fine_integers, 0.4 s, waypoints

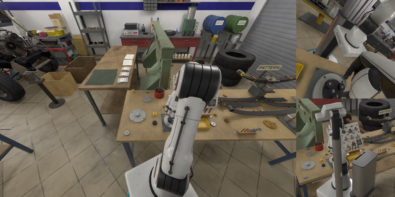R 355 -250 102, 7 6 -100, -71 70 -1, 24, tips 22 34 177, 22 96 178, 9 62 105, -14 57 94, -30 55 85. Base. Camera 16 120 720, 66 -31 -69, -42 -91 0
35516,-24994,10250,-11764,28207,381,2351,2161,3392,17693,2154,9564,17845,926,6182,10482,-1396,5713,9403,-3011,5535,8477,0,0,0

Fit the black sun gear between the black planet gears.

36330,-23274,9947,-12591,27973,444,890,2201,4426,17548,2253,8247,17702,915,6178,10417,-1398,5712,9249,-2973,5594,8424,15,20,2
